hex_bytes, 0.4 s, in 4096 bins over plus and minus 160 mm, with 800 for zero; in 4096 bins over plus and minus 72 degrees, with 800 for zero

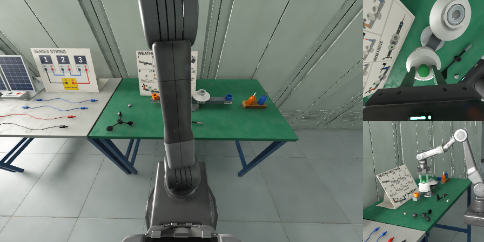R -16 433 632, 0 100 0, 56 0 -83, 43. Base. Head 0 50. Camera 588, 0 77 64, 100 0 0

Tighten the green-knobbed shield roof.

7FB7FE7FD8077FB25D9C3800800800800800
